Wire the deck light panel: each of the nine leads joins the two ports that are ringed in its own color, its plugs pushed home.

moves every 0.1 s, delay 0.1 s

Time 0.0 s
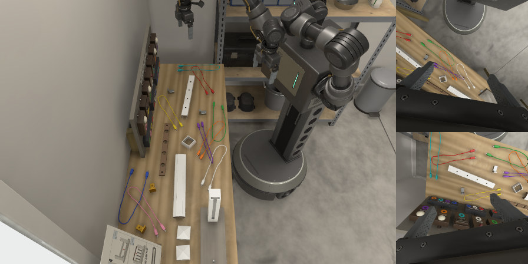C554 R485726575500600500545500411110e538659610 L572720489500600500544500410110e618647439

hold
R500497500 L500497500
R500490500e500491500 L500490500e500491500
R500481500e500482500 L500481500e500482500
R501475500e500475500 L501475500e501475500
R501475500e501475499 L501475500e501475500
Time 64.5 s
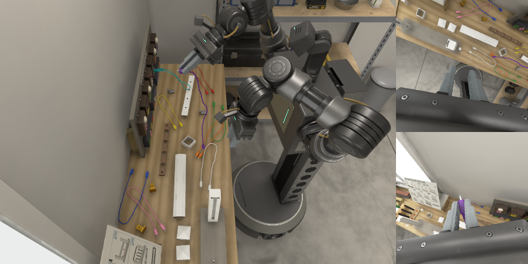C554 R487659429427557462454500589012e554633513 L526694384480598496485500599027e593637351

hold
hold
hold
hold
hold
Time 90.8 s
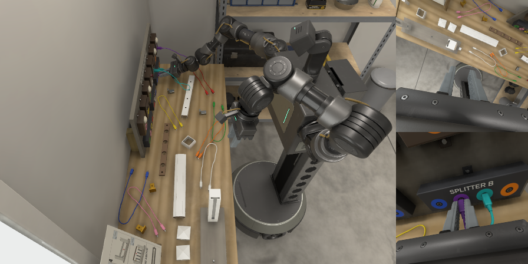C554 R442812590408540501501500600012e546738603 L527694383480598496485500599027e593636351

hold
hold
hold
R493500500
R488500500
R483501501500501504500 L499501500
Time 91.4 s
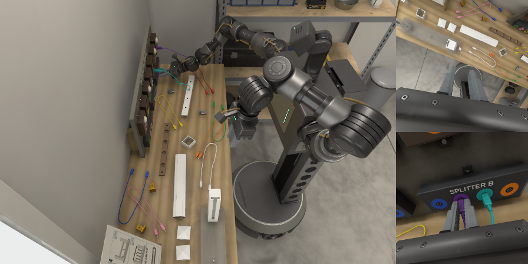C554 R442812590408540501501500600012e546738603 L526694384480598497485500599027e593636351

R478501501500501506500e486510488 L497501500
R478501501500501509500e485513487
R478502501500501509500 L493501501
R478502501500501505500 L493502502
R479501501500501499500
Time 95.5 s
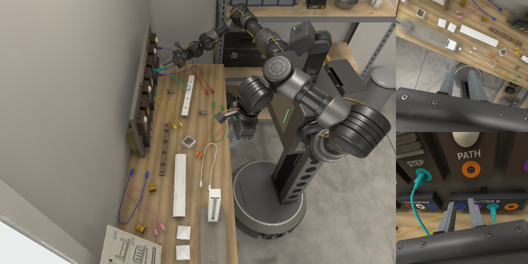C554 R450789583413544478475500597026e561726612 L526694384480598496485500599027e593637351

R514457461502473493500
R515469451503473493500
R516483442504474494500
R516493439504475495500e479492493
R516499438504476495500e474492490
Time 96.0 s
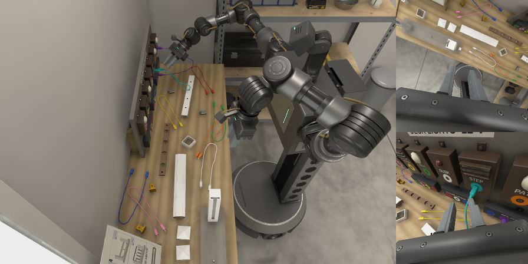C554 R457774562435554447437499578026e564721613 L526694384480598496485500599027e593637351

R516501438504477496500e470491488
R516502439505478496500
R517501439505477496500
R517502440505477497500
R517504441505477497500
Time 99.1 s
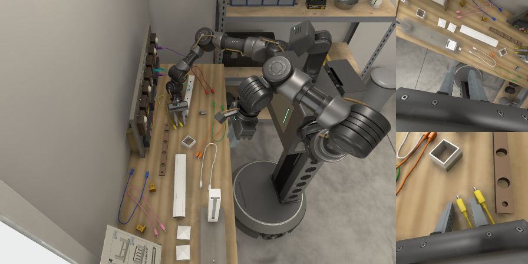C554 R476828502514577437402500478033e513734571 L526694384480598496485500599027e593637351

hold
hold
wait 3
R500488500
R500474500500502500500
R499460499500509500500
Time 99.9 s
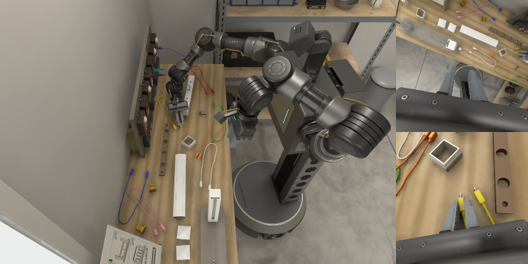C554 R476827502514577437402500478012e513734571 L526694384480598496485500599027e593637351

R498457498500517500500
R497457497499524500500
R495461496499527500500
R493465494499529500500e516489521
R490468492499529500500e510489513
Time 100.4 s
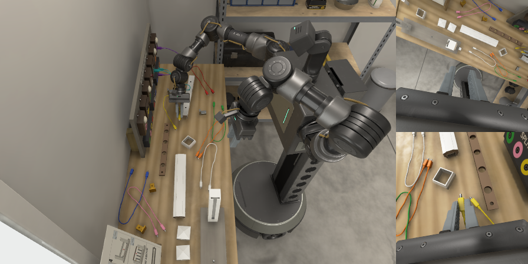C554 R475809501498577436400500503012e521726584 L526694383480598496485500599027e593637351

R487472489499530500500
R484476487499530500500
R481481483500530500500
R478485481500529500500
R476491480500530501500
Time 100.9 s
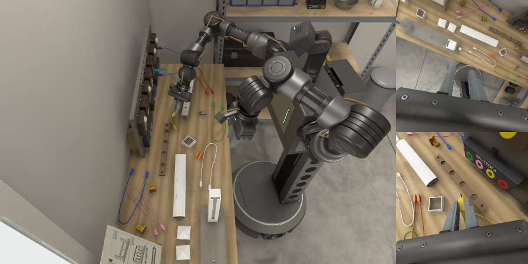C554 R469795497467576443414500550012e522722586 L526694383480598496485500599027e593637351

R476498482500530501500
R479507485500530501500e473499460
R482514490500530500500
R486522496500530500500
R488529500500530500500
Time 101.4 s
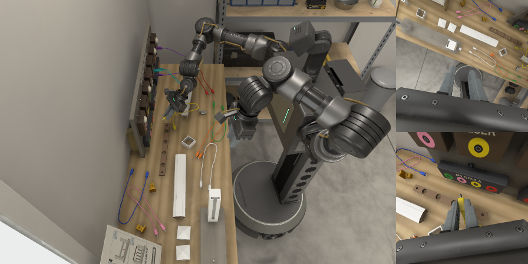C554 R457795488442575469452500588012e510721569 L526694383480598496485500599027e593637351

R490534502500529500500
R491533503500528501500
R489527503501521501500
R486519502501513500500
R489510502500506500500
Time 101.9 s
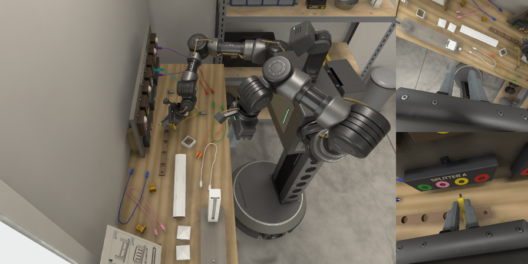C554 R452809488433575497496500600012e502730548 L526694383480598496485500599027e593637351

hold
R500501501
hold
hold
R492500500501500499500
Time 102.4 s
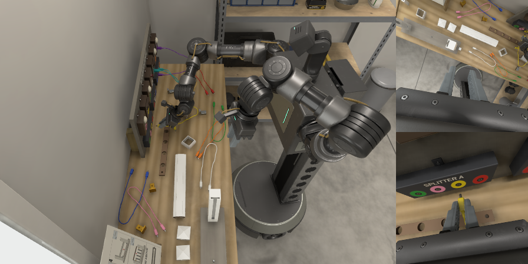C554 R449811489433574501501500600012e502732546 L526694384480598496485500599027e593637351

R484501500
R480500500
R483500500
R486499500
R486499500
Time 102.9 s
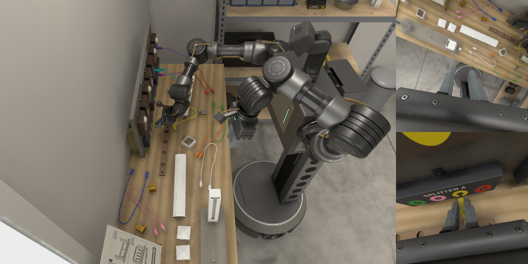C554 R443812489434575501501499600012e501732544 L526694383480598496485500599027e593637351

R484501500
R483501500
R484501500e499498496
R485501501
R490501501
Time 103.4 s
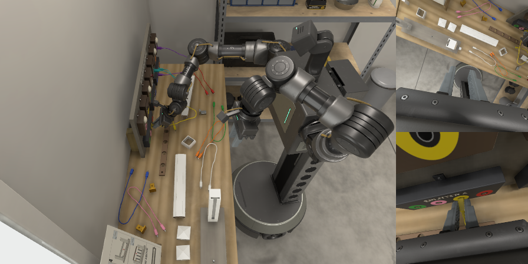C554 R441811489436577501501499600012e501731543 L528693384479598496485500599027e593637351

R495501501
R498501500
R500501500
R500501500
hold
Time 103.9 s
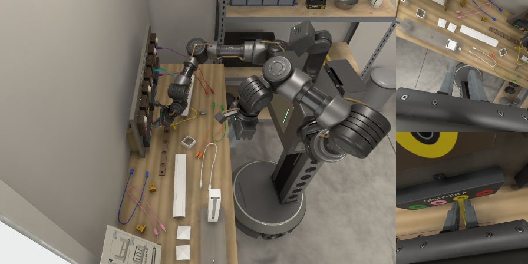C554 R441811489434575501501499600012e501731543 L526694384480598496485500599027e593637351

hold
R500501499500500500514
hold
hold
hold
hold
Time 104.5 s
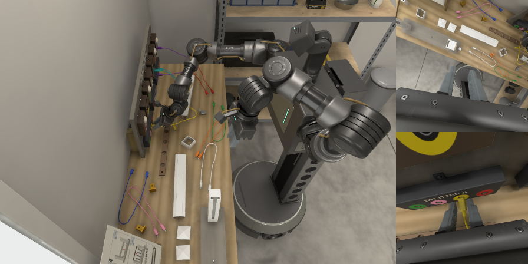C554 R441812489434575501501499600026e501731543 L526694384480598496485500599027e593637351

hold
hold
hold
R508491500500499500500
R516483500499495499500
R520481499499486498500
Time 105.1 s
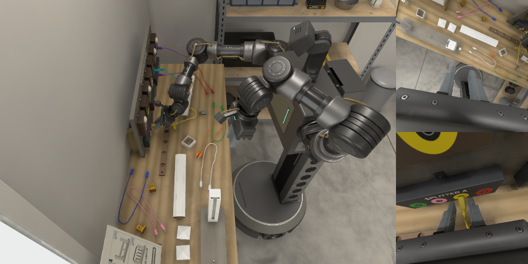C554 R443810489434575501500500600026e501731544 L526694383480598496485500599027e593637351

R519486499500477497500
R517491499501471496500
R514494500501469496500
R513497501501468496500
R512499503501469497500e513492530
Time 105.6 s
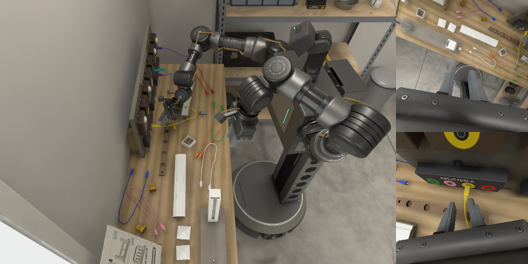C554 R451804489443579476461500592026e506725560 L526694384480598496485500599027e593637351

R512500505502469497500
R511501507502469497500
R510502508503469497500
R509503509503469497500
R510504510503469498500
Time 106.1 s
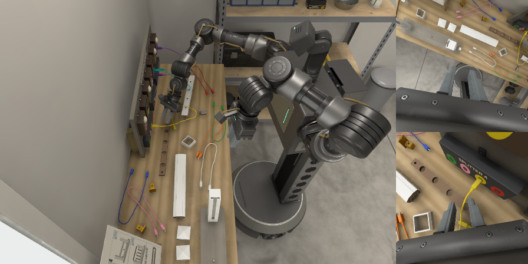C554 R456805491466583455420500560026e511722570 L526694384480598496485500599027e593636351

R510505511503469498500
R510504512504469499500
R509504512504469499500
R509504512504469499500
R509504513504470499500
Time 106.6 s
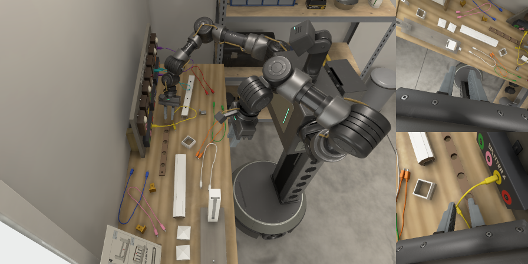C554 R461807497494586449401500512026e510719569 L526694384480598496485500599027e593636351

R508503512504473500500
R507504510503478500500
R504502506502486500500
hold
hold
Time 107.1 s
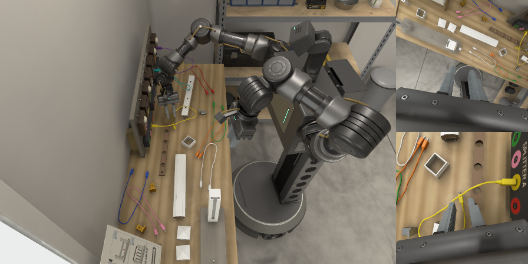C554 R464808501512588454403500476026e506715561 L526694383480598496485500599027e593636351

hold
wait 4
R501500500
hold
hold
hold
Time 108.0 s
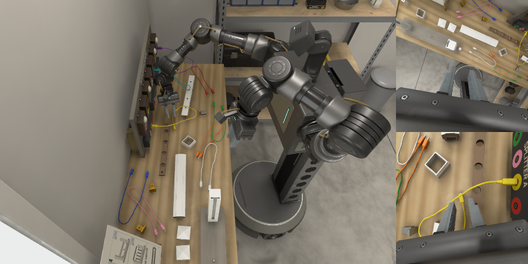C554 R464808502512588455403501476026e506715561 L526694383480598496485500599027e593636351

R502511500500500501492
R504523500
R506534500
R505536499500499500500
R505533496
R504524492
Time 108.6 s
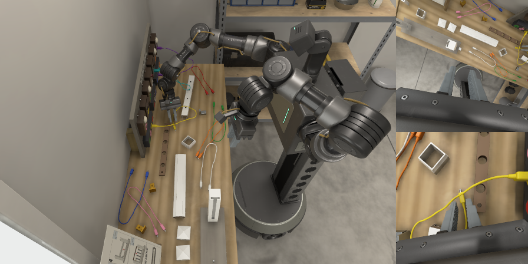C554 R466819501512588455403500475018e506722560 L526694384480598496485500599027e593636351

R503515489
R503509489
R502504492
hold
R500500500
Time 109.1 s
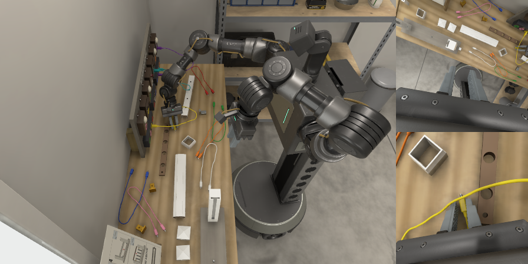C554 R468827497512588455403500475018e504728556 L526694383480598496485500599027e593636351

hold
hold
hold
R500500500500500500482
hold
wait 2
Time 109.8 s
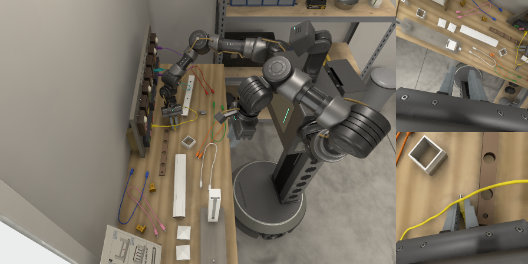C554 R468827497512588455403500475011e504728556 L526694383480598496485500599027e593636351

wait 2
R498496509
R495490518
R494478522500501500500
R495467518500503500500e507476517
R495461509500511500500e509474521
R495461499500520500500e511477523
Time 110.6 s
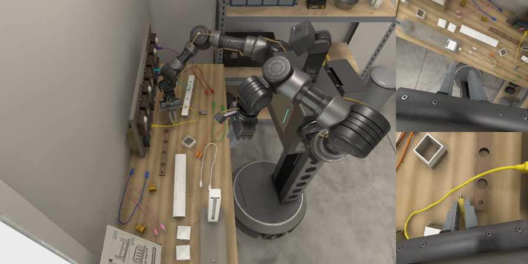C554 R466820504511588455403500476011e506722562 L526694384480598496485500599027e593636351

R496466492501527500500
R496471490501529500500
R496475489501529500500
R495476489500529500500
R496475489500530499500
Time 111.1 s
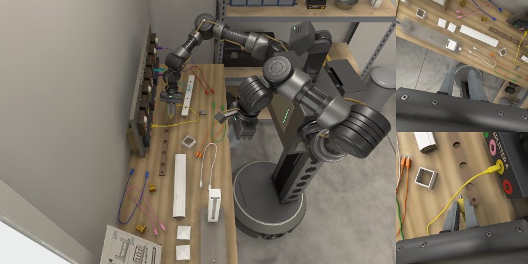C554 R464804502492589455402500518011e511714571 L526694384480598496485500599027e593636351

R496475490501530499500
R497474490501529499500
R497475490501529500500
R496476491501529499500
R496476490501530499500e491479477
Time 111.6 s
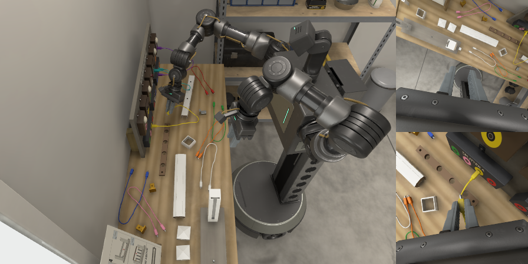C554 R462792497472590465422500563011e511709571 L526694383480598496485500599027e593636351

R495477490501530499500
R495479491501530499500
R493482491500529499500
R491485492500530499500
R486492492501529499500
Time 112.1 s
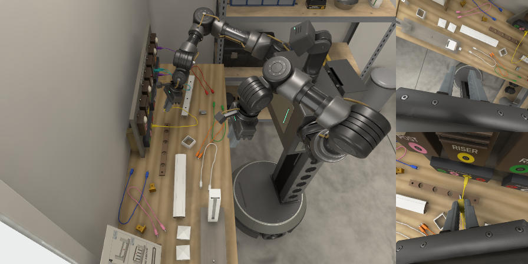C554 R459781492461590483461500592011e507700558 L526694383480598496485500599027e593636351

R481498493501528499500
R478504494500521499500
R479506497500513500500
R486504499500506500500
hold
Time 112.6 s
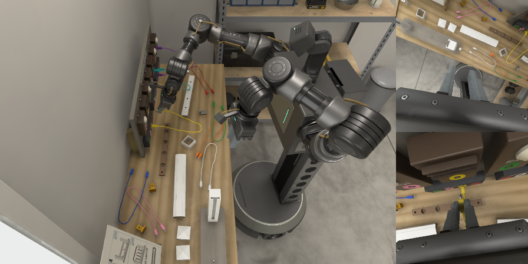C554 R450780489459591500500500600011e502699542 L526694383480598497485500599027e593636351

hold
hold
R500500500
hold
hold
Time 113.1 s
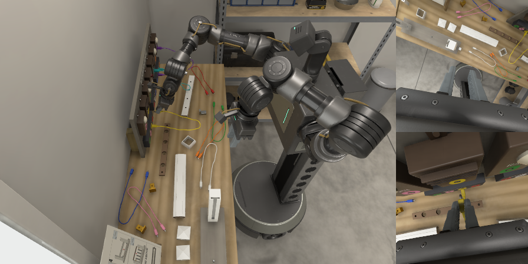C554 R449781489459591501502500600011e502700541 L526694383480598496485500599027e593637351

hold
hold
hold
R493500500
R486500500
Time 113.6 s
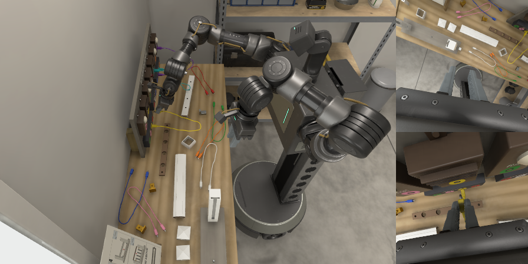C554 R449781489459591501502500600011e502700541 L526694384480598496485500599027e593637351

R483500500
R485499500
R488499500
R491499500
R493499500
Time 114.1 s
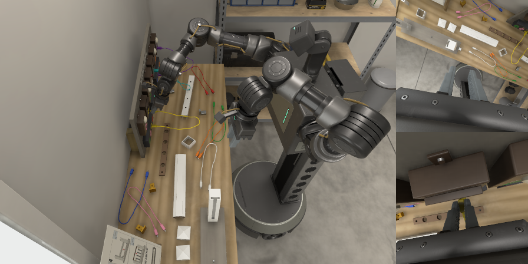C554 R443781489459591501501500600011e501701539 L526694383480598496485500599027e593637351

hold
R493500500
hold
hold
hold
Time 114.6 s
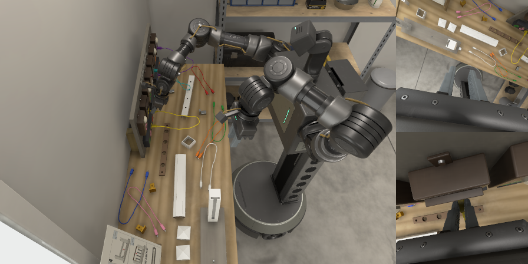C554 R443781489461592501501500600011e501701538 L527694384479598496485500599027e593636351

hold
hold
R497500500e501496502
R501499500
R501497500
R499496500
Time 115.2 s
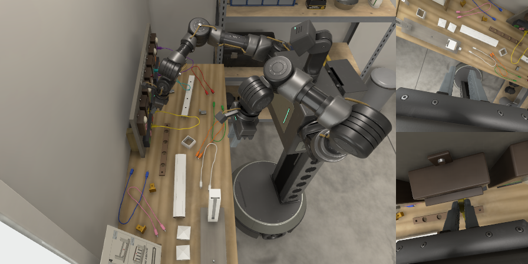C554 R443781489459591501501500600011e501700538 L526694384480598496485500599027e593636351

R496496500
R493497500
hold
R494500500
hold
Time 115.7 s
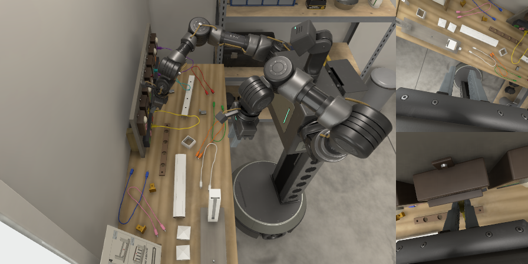C554 R442780489460591501501500600011e501699538 L527694383479598496485500599027e593636351

hold
hold
R492501500
R488501500
R485501500
R483501500500500503500
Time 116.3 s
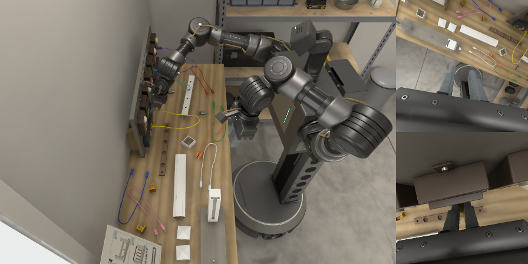C554 R441779489460592501501500600011e501700537 L527694384479598496485500599027e593636351

R482502500500500506500
R482503500500500509500
R484503500499501510500
hold
R485502500499500502500
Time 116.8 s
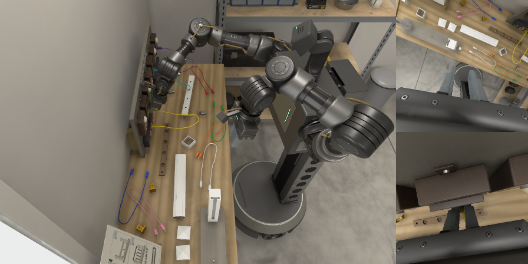C554 R440780489457590501501499600011e501700537 L528694384479598496485500599027e593636351

R485501500500500497500
R485500500500500496500
R485500500499500497500
R484501500499500502500
R485501500499500506500
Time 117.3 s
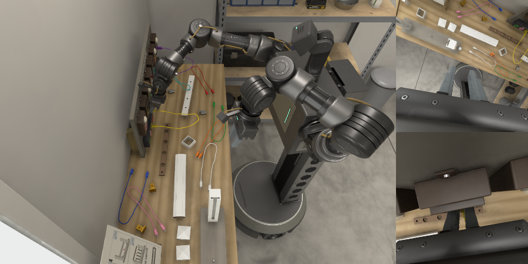C554 R440779489463593501501499600012e501700535 L528694383479598496485500599027e593636351

R489501500
R494501500
R497501500
R500500500
hold
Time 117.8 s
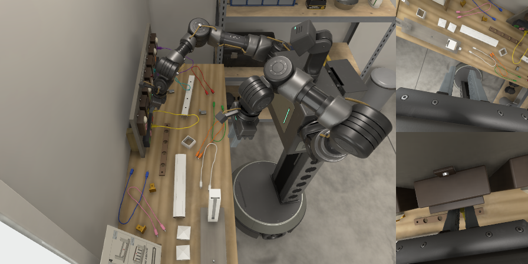C554 R440780489460592500501500600011e501700537 L527694383479598496485500599027e593636351

R500500499
R500500500 L500500501
hold
hold
R500500500500500500514
